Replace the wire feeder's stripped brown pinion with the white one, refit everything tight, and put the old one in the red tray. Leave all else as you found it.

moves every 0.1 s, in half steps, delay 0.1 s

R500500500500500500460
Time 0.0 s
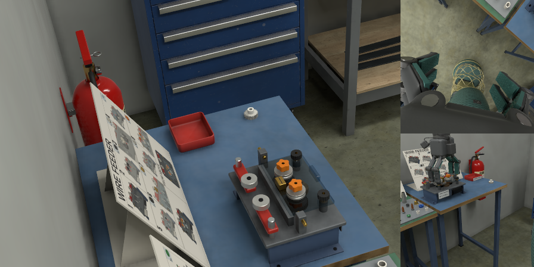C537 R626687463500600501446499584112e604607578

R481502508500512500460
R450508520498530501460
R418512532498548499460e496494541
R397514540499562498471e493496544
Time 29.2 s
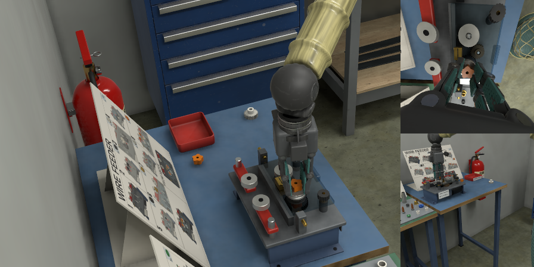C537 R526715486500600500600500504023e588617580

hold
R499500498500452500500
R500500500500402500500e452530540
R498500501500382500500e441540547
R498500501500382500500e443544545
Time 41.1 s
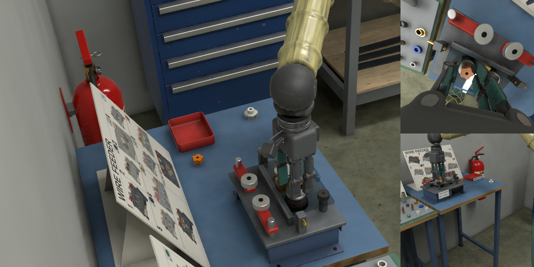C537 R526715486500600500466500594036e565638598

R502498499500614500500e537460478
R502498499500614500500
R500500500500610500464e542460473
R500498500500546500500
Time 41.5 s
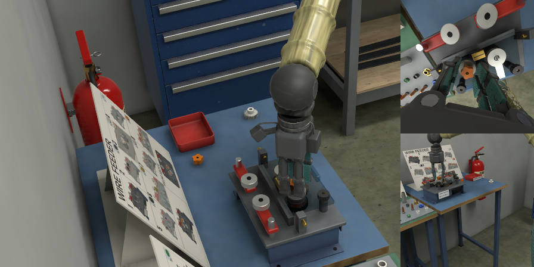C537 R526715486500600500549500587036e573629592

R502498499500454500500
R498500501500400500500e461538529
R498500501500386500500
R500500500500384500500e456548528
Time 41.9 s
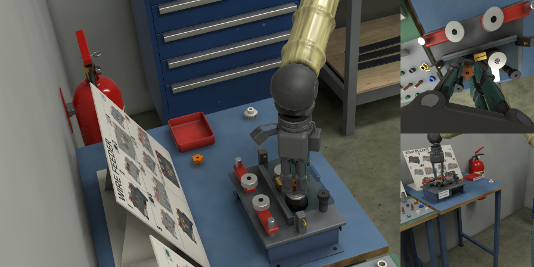C537 R526714486500600501517500599023e572630593

R499500498500384500500
R499500498500386500500e463546522
R499500498500388500500
R500500500500388500500e467542516
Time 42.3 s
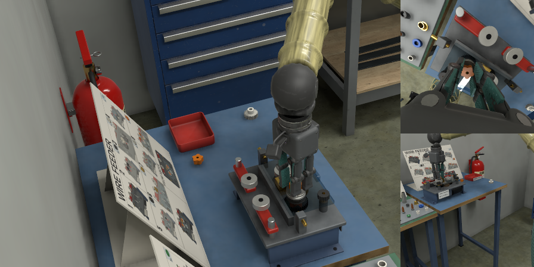C537 R526714485500600501438499578023e564639598

R500500500500388500500
R500500500500390500500e474540512
R500500500500392500500
R499500498500392500500e477538507
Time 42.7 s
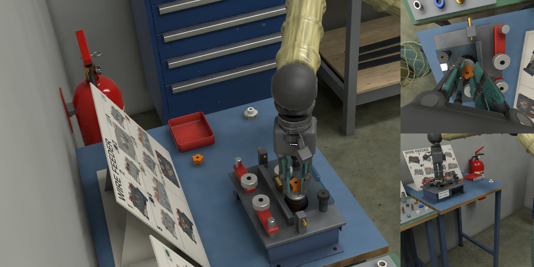C537 R526714485500600500400500507023e558647601

R499500498500390500500
R499500498500390500500e479534506
R500500500500392500500
R500500500500394500500e482534503
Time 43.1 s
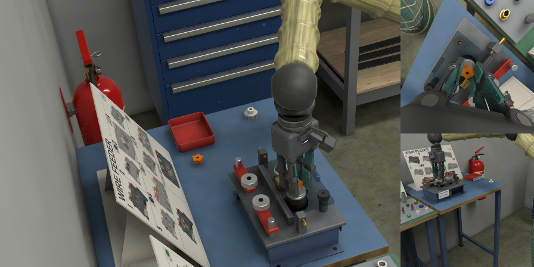C537 R526714485500600500427500432023e553655603

R500500500500396500500
R499500498500396500500e485530500
R499500498500396500500
R499500498500396500500e486530502
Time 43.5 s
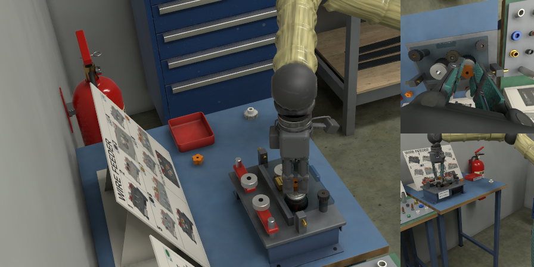C537 R526714485500600500496500400023e550661603

R500500500500396500500
R500500500500396500500e489526499
R499500498500396500500
R499500498500414500500e491522497
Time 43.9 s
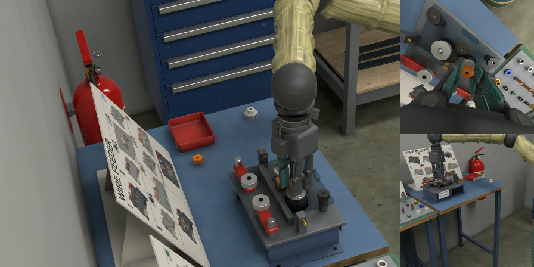C537 R526714485500600500567500426023e547666604

R499500498500456500500
hold
hold
R500500500500544500513
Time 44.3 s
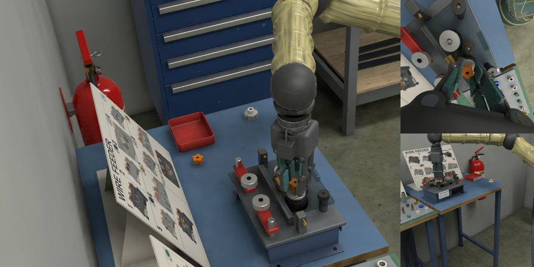C537 R526714485500600500586500449023e546669603

R500500500500588500500e508480500
R501498498500604500500
R501500498500604500500e510476499
R502498499500604500500
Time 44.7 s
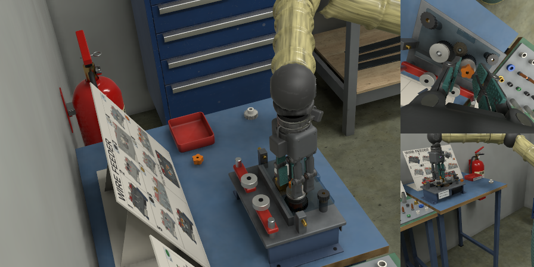C537 R526714485500600500542500409036e548666603

R500500500500604500500e510476499
R500498500500604500500
R500500500500604500500e514474498
R502498501500606500500
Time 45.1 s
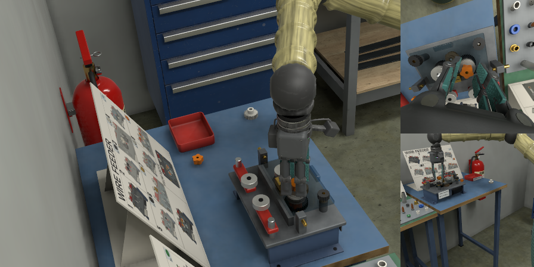C537 R526714485500600500466500406036e550660603

R502498499500606500500e514472498
R500498500500608500500
R500500500500608500500e517470495
R500498500500608500500
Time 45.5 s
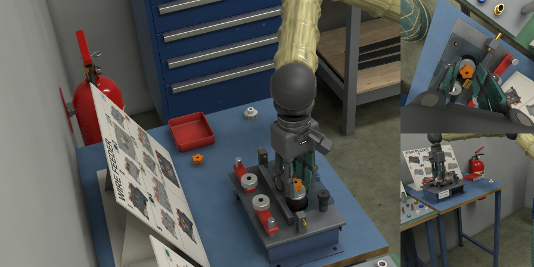C537 R526714485500600500409500459036e554653603

R502498499500608500500e520468492
R502498499500610500500
R500500500500610500500e522466489
R500498500500608500500
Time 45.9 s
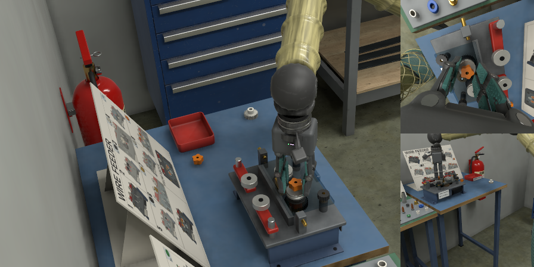C537 R526714485500600500408500539036e558646601

R500500500500608500500e528464487
R502498499500610500500
R502498499500612500500e533460484
R500498500500614500500
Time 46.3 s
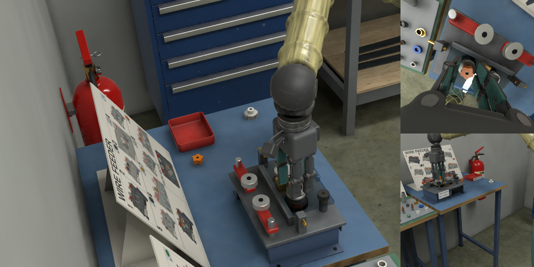C537 R526714485500600500466500594036e564638598

R500500500500614500500e537460478
R501498498500614500500
R502498499500612500464e540460473
R500498500498546501500
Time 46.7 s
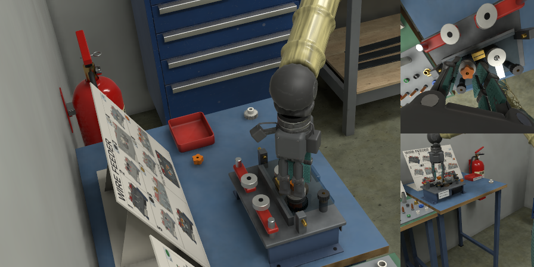C537 R526714485500600500549500587036e573629593

R500500500500454500500
R496502501500400500500e462538526
R498502501500386500500
R500502500500384500500e458548527
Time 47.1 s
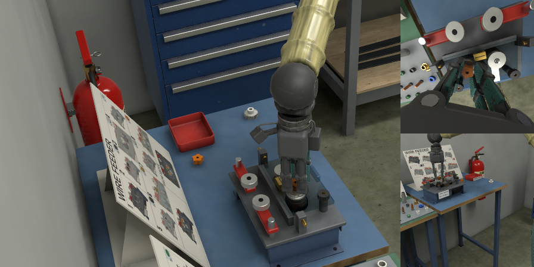C537 R526714486500600500517500599023e571630594

R499502498500384500500
R499502498500384500500e463546522
R500502500500386500500
R500502500500388500500e469542516
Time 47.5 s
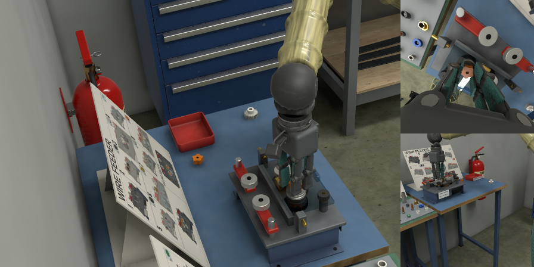C537 R526714485500600500437500578023e563639598

R500502500500390500500
R500502500500390500500e472540513
R500502500500390500500
R500502500500390500500e476540510
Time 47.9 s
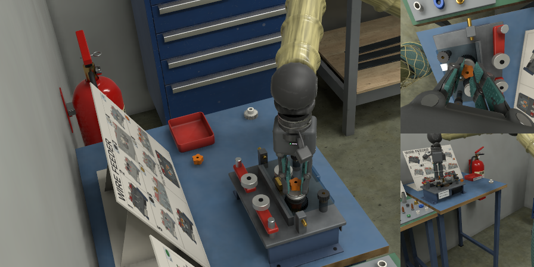C537 R526714485500600500400500508023e558647601

R500502500500388500500
R500502500500388500500e479538506
R500502500500390500500
R500502500500392500500e482534503
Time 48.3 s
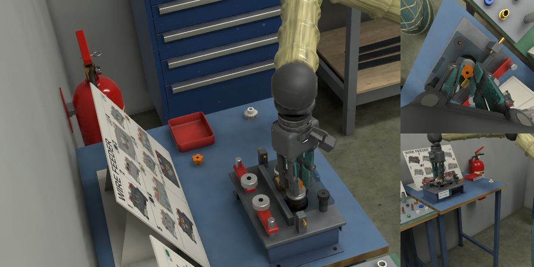C537 R526713485500600500426500432023e553655603

R500502500500394500500
R500502500500394500500e484532503
R500502500500394500500
R500500500500394500500e485530500
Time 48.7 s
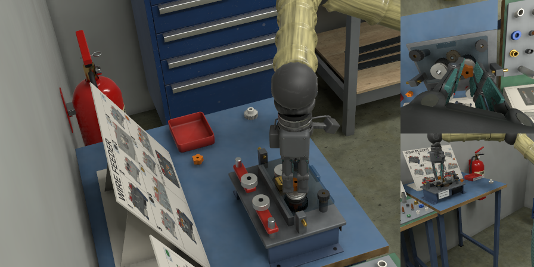C537 R526713485500600500495500400023e550661603

R500500500500394500500
R499498498500396500500e489524499
R501496498500396500500e489526497
R500496500500416500500
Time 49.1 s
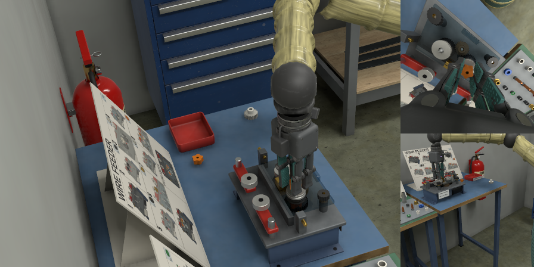C537 R526713485500600500567500426023e547666603

R500500500500456500500
hold
hold
R500488500500500500500
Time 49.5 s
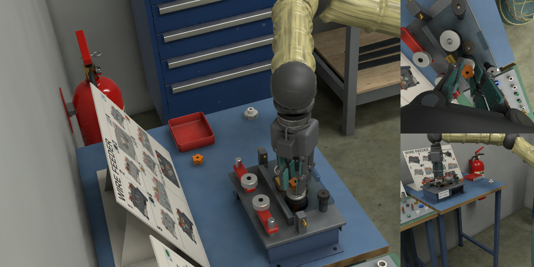C537 R526713485500600500586500449023e546669603

R501476504500502500500
R500468527500512500500e503490524
R499466559500526500500e504490553
R495478594500538500500e506494588
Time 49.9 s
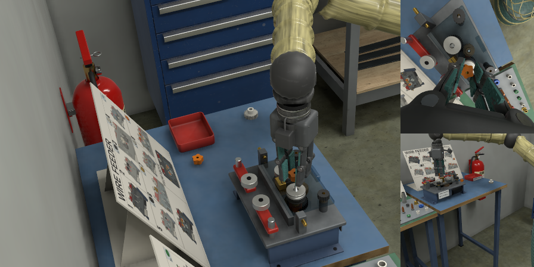C537 R526708489500600500582500443023e547667605

R496492616500544500500e511500610
R496500625502546499500e514508619
R497502626501548498500e517512618
R496518625501550498500e521518617
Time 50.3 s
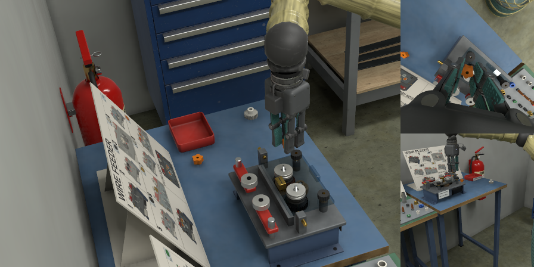C537 R525706514499600499560500420023e549667627

R496534623502550499500e523530614
R496552616502548499500e523540608
R495562612502548499500e526546605
R497566612502550499500e531548599
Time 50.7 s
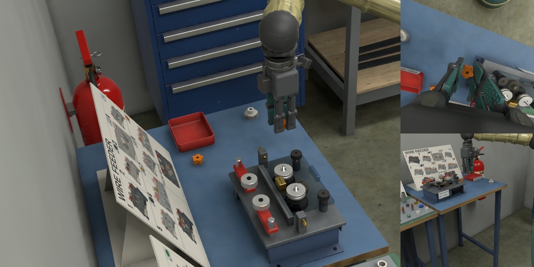C537 R524715540499600499527500404023e554673652

R499566611501550498500e534554598
R498566609501548498500e538558595
R495564606502546499500e540558590
R496560597502544499500
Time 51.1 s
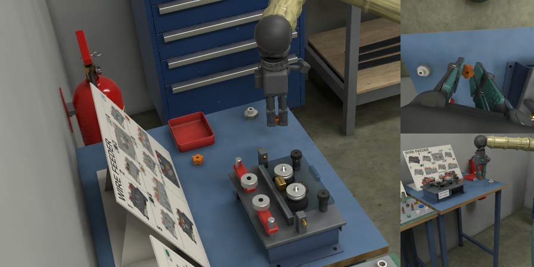C537 R523729564500600500490500400023e561685674

R498554582500538500500
R500548561500530500500
R500540542502522501500
R502528520502512501500
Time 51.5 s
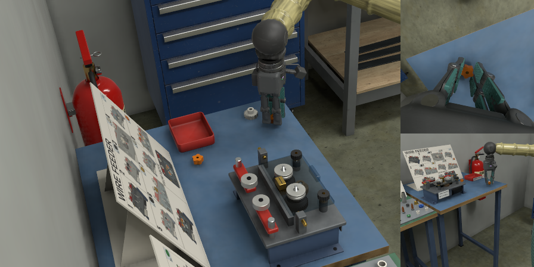C537 R522741580500600499465499406023e570696689

R501516504
R499506498
hold
R500506500
hold
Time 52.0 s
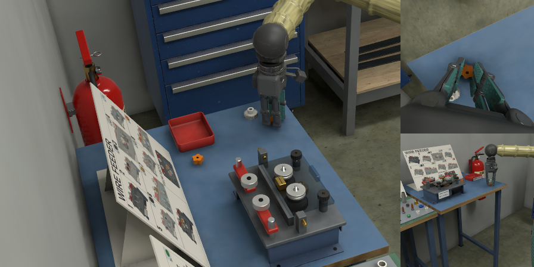C537 R522743582499600500462500408023e571698691

R500500500
hold
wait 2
R501500498500500500514
hold
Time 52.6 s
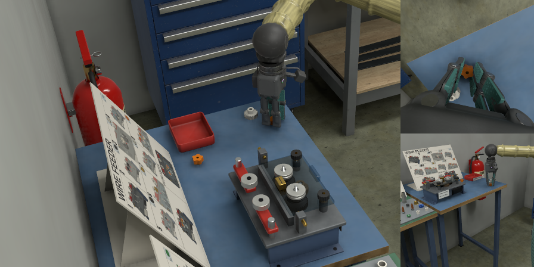C537 R522743582499600500462500408023e571698691

hold
hold
R500496500500500500516
R500476494500506500500
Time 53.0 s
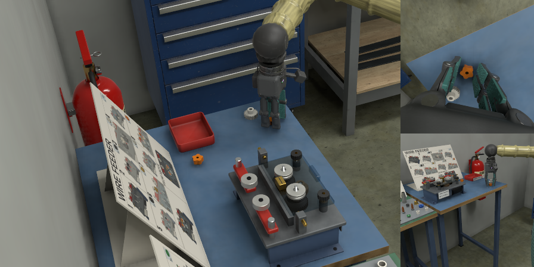C537 R522744581500600500462500408041e571698691

R501448483500514500500
R501430456500528500500
R500428425500544500500
R499430402502552499500
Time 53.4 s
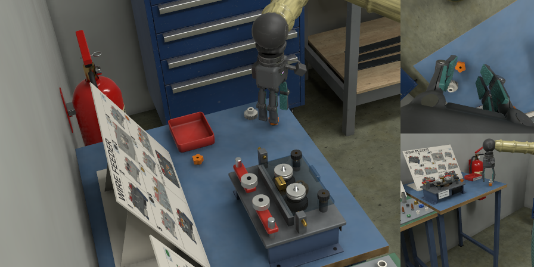C537 R522733575500600500448499415053e569693687

R499434394500554500500e457432409
R498436392500554500500e464436409
R498438392500556500500e469436405
R499440389498556501500e476434403
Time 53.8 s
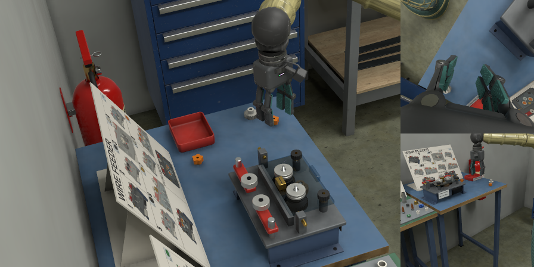C537 R521718553500600501418500443053e560678669

R499444389498554501500e480438401
R500458385498554501500e482446395
R498478379500556500500e484452388
R498492379501554502500e487460389
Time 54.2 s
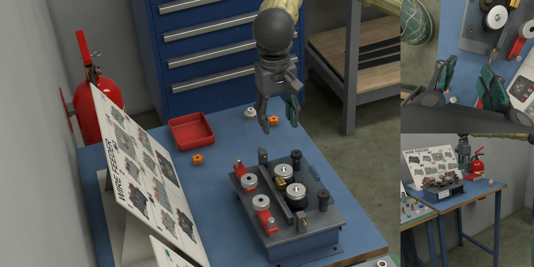C537 R521708528500600500402500481053e555664646

R497498382499552502500e490466392
R499514402498546501500e493480410
R499532427498538501500e494494433
R498528461499524502500e496500466
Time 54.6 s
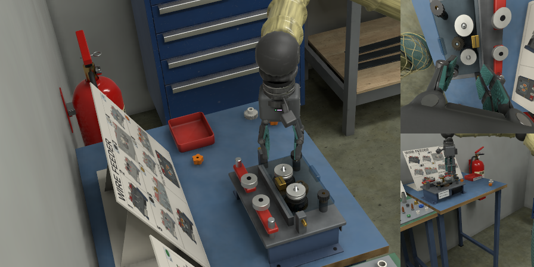C537 R521709505501600501402500518053e553657623

hold
hold
hold
R500516500
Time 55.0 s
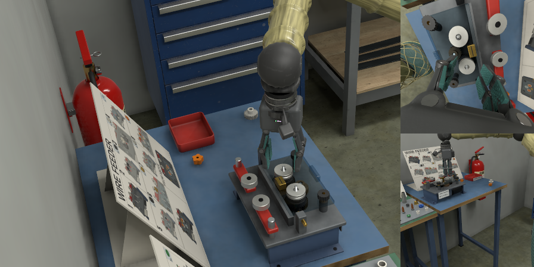C537 R521712502500600500403499525053e553657618

R502528499
R504532499
R502526499499500498471
R502514499
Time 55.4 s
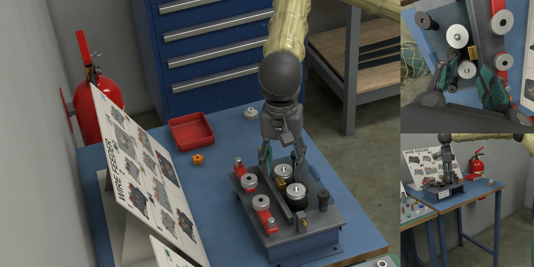C537 R521717502500600500403500525053e552658618

hold
hold
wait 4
R502496499
hold
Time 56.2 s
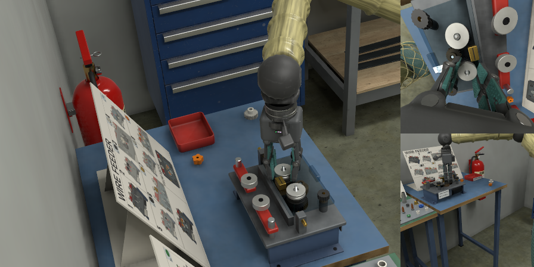C537 R521719502500600500403500525036e552659618

hold
hold
R500484500
R500470500e504492499
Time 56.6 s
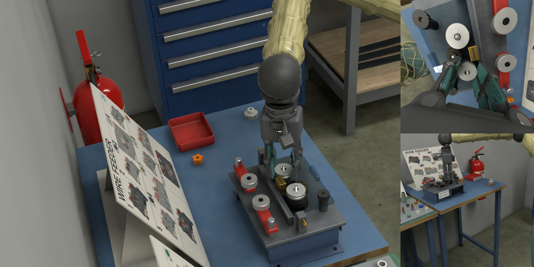C537 R521718502500600500403500525036e552659618

R502462499e504492499
R503462503501502502500e505490503
R509462529500516500500
R517464562500530500500
